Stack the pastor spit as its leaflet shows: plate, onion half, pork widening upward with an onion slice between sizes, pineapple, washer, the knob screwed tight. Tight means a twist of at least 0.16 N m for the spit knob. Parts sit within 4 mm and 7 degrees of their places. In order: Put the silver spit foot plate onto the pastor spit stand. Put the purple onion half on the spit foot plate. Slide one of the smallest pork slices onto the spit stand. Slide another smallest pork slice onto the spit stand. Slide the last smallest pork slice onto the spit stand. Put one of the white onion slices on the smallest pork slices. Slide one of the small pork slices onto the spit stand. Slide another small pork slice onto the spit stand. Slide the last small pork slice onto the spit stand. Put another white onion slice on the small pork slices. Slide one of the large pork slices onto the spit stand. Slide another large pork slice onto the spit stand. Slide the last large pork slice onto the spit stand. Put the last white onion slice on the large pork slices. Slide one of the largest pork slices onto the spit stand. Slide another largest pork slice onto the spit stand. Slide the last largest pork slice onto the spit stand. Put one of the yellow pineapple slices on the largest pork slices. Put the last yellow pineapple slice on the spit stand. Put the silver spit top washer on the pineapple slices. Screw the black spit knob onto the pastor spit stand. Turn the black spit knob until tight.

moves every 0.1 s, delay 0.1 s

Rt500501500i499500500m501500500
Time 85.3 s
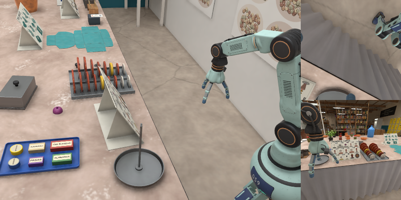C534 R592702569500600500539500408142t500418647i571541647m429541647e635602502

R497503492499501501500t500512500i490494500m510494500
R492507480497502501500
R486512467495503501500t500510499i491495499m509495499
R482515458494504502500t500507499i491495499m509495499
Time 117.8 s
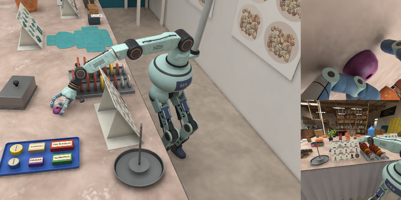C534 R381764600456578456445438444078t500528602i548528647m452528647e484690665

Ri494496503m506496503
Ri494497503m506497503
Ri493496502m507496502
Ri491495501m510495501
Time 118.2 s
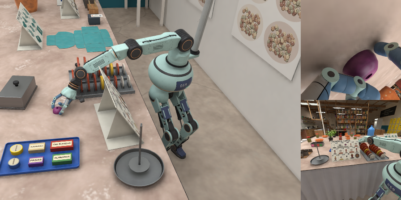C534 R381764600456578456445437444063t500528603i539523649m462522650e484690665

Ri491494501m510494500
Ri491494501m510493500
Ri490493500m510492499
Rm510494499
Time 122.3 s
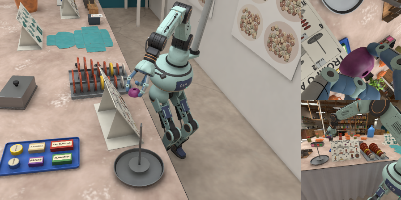C534 R494682535465578448456437436053t500528602i534516652m467517652e550623647

B501500500
B509497500
B523493500
R501502497 B538489500
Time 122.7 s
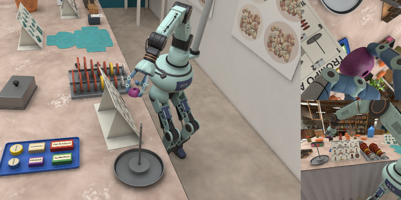C534 R495681532465578447456437436053t500528602i534516652m467517652e551623643

B547486500
B549485500
B544487500
B532491500
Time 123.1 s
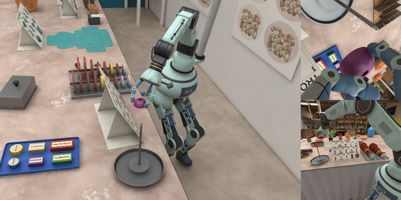C534 R502682513465578448456437435053t500528603i534516652m467517652e557623628

B516495500
hold
hold
hold
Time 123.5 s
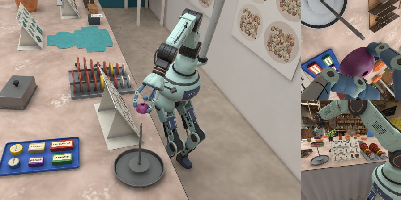C534 R504682507465578448456437436053t500528602i534516652m467517652e560623619

hold
hold
hold
hold
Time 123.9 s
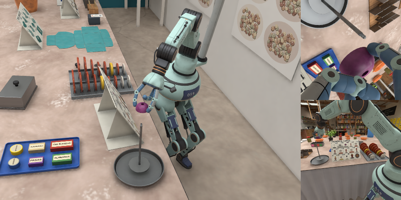C534 R504682507465578448456437436053t500528603i534516652m467517652e559623619

hold
R501506500
R501512501
R501512501
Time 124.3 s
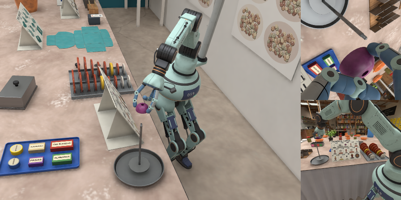C534 R504684507465578448456437436053t500528602i534516652m467517652e560623619

R501508500500500501500
R500505500
hold
hold
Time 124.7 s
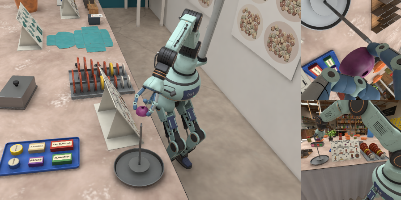C534 R504687507465578448457437436053t500528602i534516652m467517652e560624619

hold
R501499491
R502499480
R502500473
R501500472
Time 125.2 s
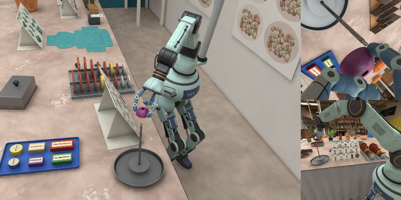C534 R505687503465578448456437435053t500528603i534516652m467517652e559627616

R501500476
R501500483
R501499491
hold
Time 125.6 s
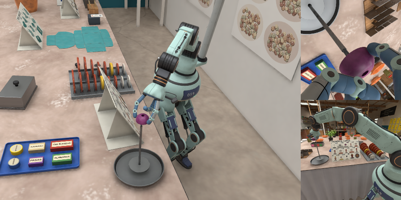C534 R505687493465578448456437435053t500528602i534516652m467517652e556639607

R500500500
hold
hold
R499502501
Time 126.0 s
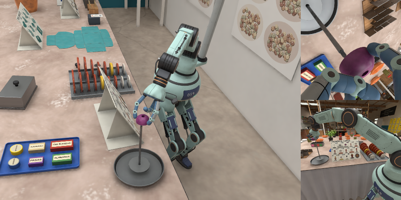C534 R505687492465578448457437436053t500528603i534516652m467517652e556639607

R499504502
R498504503
R498504503
R499505503
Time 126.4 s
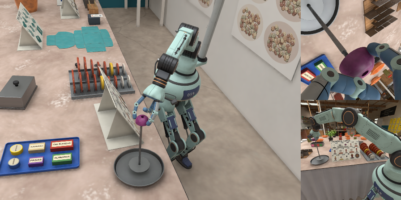C534 R505688493465578448457437436053t500528602i534516652m467517652e556639607

R499505502501500500500
R499504502
R499505501
R500505501
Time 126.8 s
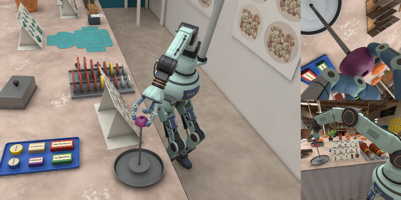C534 R504691494465578449457438435053t500528602i534516652m467517652e556638608

R500506500
R500505500
R500506500
R500505500
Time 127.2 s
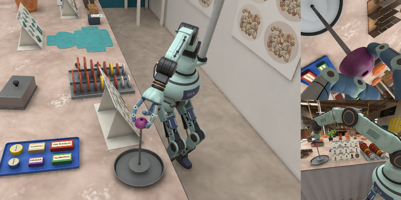C534 R504693494465578449457438435053t500528603i534516652m467517652e556638608

R500506500
R500506500
R500504500
hold
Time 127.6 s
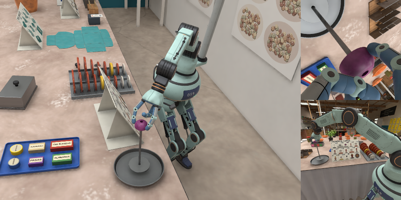C534 R504696494465578449457438435053t500528602i534516652m467517652e556638607

hold
hold
R500512500
R500526500
R500536500
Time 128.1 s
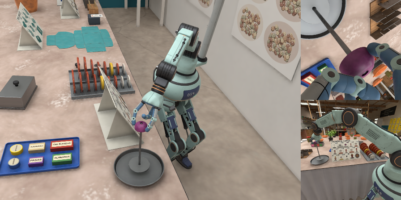C534 R504701494465578449457438435053t500528602i534516652m467517652e556639607

R500541501
R500542501
R501542500
R501543500
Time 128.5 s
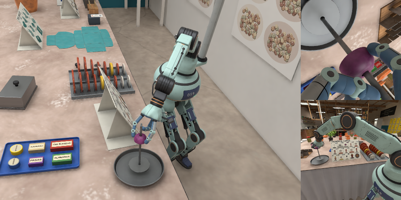C534 R504720494465578449456438435053t500528602i534516652m467517652e556645604

R500543500
R500543501
R500541501
R501542501
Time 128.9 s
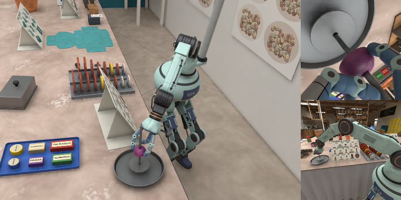C534 R504736494464578449456438435053t500528602i534516652m467517652e555651601

R500538500
R500528500
R500518501
R500509501
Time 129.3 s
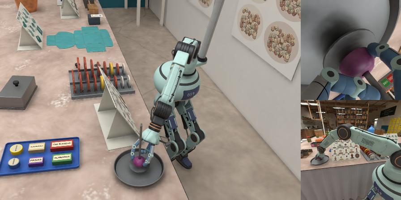C534 R504752494464578449457438435053t500528603i534516652m467517652e554660597

hold
R500500500
hold
Ri510506500m490506500
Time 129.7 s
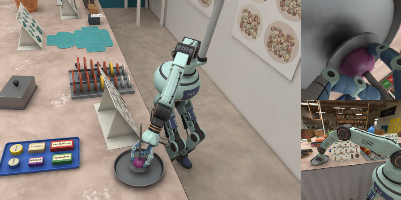C534 R504752494464578449457438435053t500528602i534516652m467517652e553661597

Ri515509500m485509500
Ri516509500m484509500
Ri508505498m492505498
Ri504504497m495504497
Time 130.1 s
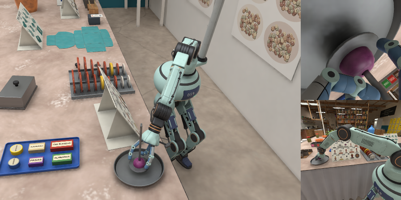C534 R504752494464578449457438435075t500528603i548525652m453525652e553661597

Ri502504497m497503497
Ri500502498m499502498
Ri498500498m501500498
Ri497499498m503499498
Ri497498498m503498498
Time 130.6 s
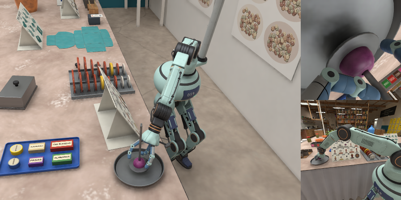C534 R504752494464578449457438435077t500528603i548527648m452528648e553661597

Ri498499499
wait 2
R501496501t500472533i490494500m510494500
R502492502t500447544
R504487505i490494500m510494500
